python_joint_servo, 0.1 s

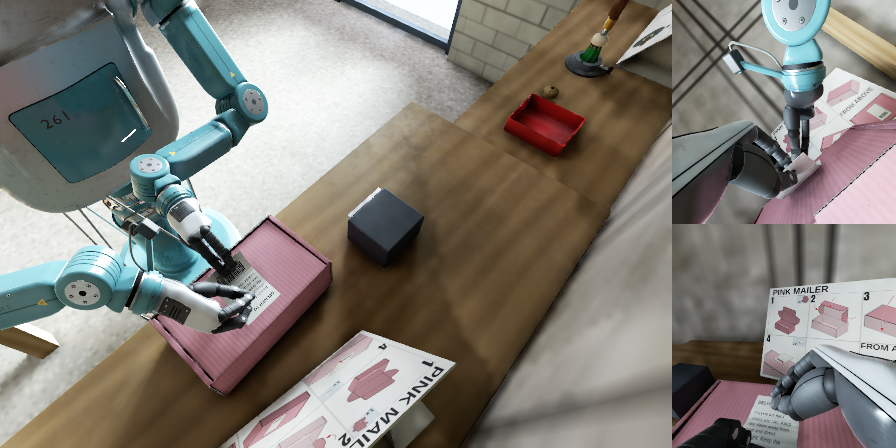R joints 68 33 -70 96 38 -43 92, 606 -25 913, 9 71 -70, 99 -13 0, 0, tips 15 41 124, 21 51 126, 4 51 125. L joints 43 11 -72 107 -44 -80 74, 537 -13 910, 73 -2 -68, -68 1 -73, 0, tips 16 -41 123, 21 -53 125, 4 -53 125. Torso joints 266. Base. Camera 880 -97 1516, -36 39 -85, 75 67 -1
right.servo_j([1.180, 0.572, -1.220, 1.673, 0.657, -0.751, 1.605])
right.gripper.move(0.000)
right.move_thumb(0.015, 0.041, 0.124)
right.move_index(0.021, 0.051, 0.126)
right.move_middle(0.004, 0.051, 0.125)
left.servo_j([0.757, 0.200, -1.257, 1.863, -0.765, -1.388, 1.296])
left.gripper.move(0.000)
left.move_thumb(0.016, -0.041, 0.123)
left.move_index(0.021, -0.053, 0.125)
left.move_middle(0.004, -0.053, 0.125)
torso.move(0.266)
base.move(0.000, 0.000, 0.000)

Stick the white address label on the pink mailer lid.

right.servo_j([1.158, 0.545, -1.222, 1.649, 0.622, -0.740, 1.614])
right.move_thumb(0.015, 0.045, 0.123)
right.move_index(0.021, 0.048, 0.125)
left.servo_j([0.759, 0.189, -1.225, 1.857, -0.671, -1.395, 1.250])
left.gripper.move(0.001)
left.move_thumb(0.016, -0.047, 0.121)
left.move_index(0.021, -0.048, 0.123)
left.move_middle(0.004, -0.051, 0.124)
